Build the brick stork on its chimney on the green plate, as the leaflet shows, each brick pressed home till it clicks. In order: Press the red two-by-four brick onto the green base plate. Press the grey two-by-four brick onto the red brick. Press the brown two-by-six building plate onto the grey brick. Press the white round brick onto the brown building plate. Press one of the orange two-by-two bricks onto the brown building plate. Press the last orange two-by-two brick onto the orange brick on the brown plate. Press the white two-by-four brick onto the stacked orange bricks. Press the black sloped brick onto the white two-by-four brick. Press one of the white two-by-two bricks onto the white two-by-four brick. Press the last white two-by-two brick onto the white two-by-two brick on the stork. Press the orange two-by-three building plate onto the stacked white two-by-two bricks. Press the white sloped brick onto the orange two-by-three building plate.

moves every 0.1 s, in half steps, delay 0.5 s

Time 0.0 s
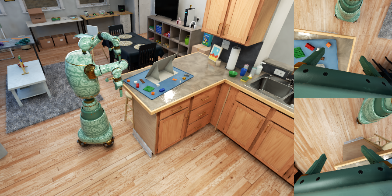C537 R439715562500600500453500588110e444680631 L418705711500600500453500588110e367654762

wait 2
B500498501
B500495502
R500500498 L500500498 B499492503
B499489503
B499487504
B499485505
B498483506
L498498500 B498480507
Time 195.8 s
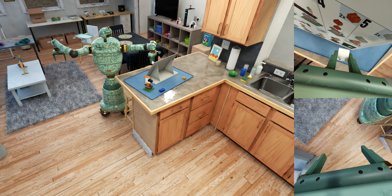C537 R231728753500600500599500513110e292691720 L517721724500600501440501420031e501696787

B522468506
B524465506
B526463506
B526463506
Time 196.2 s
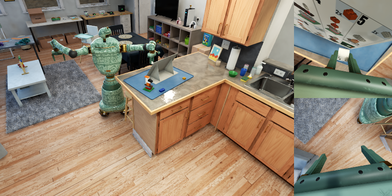C537 R227728748500600500599500513110e287691715 L514721721500600501440500420031e496696783

B525465506
B523467506
B521470505
B518475504
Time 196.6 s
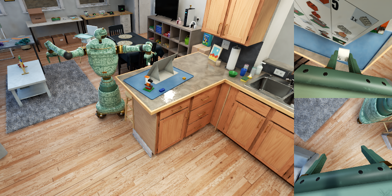C537 R215728735500600500599500515110e275691701 L502721712500600501441500419031e483696773

B514481503
B509487502
hold
hold
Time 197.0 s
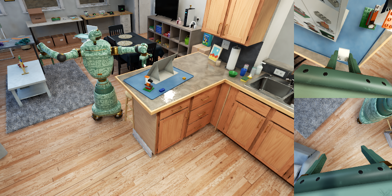C537 R202728718500600500599500517110e264691688 L489721701500600501443501418031e471696763

hold
hold
hold
hold
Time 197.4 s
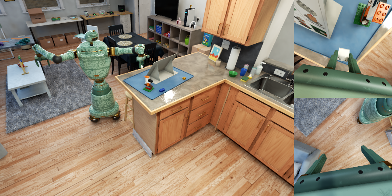C537 R197728712500600500598500517110e260691682 L485721696500600501444501417031e466696759

hold
hold
B501500500
B504500501
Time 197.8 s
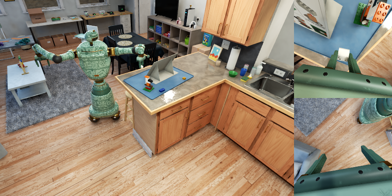C537 R197728712500600500598500517110e260691683 L485721697500600501444500417031e466696759

B508499502
B512499504
B515499505
B518499505
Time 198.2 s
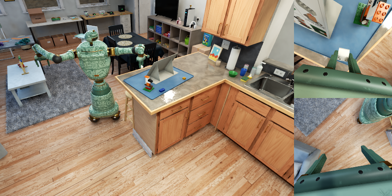C537 R197728712500600500598500517110e260691683 L485721697500600501443500418031e466696759

B520498506
B523498506
B525498507
B526498507
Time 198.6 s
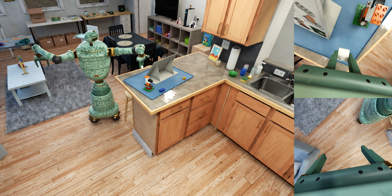C537 R198728707500600500598500518110e261691677 L486721694500600501444501417031e467696756

B526498508
B527498508
B527498508
B527498508
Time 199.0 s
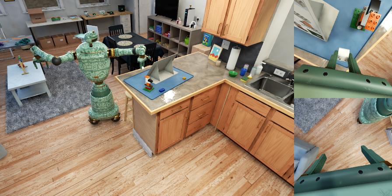C537 R201728694500600500598500520110e264691666 L489721687500600501446500416031e468696749

B526498508
B524499507
B522499506
B519499505
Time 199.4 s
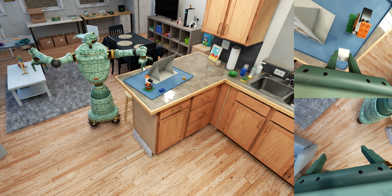C537 R204728682500600500597500522110e268691653 L492721680500600501448500415031e470696741

B516498505
B513499504
B511499503
B507500502
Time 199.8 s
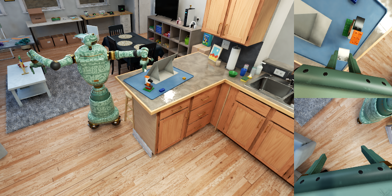C537 R208728667500600500597500525110e272691642 L496721672500600501450501414031e472696733

hold
hold
hold
hold
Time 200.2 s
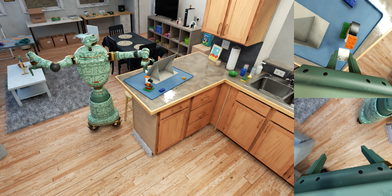C537 R209728660500600500597500526110e275691635 L497721668500600501451501413031e474696729

hold
L504496484500502500500
L508492467500506500500
Re502500499 L510498454500510500500e487478454
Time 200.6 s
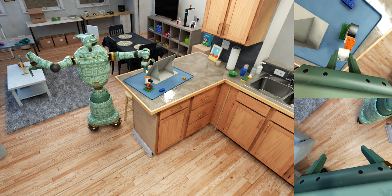C537 R210728658500600500597500526110e275691634 L498721668500600501451500413031e474696729

L512506453499514498500e485480455
L509518469499510498500e490494476
L504526488497506499500e501506497
L502520499
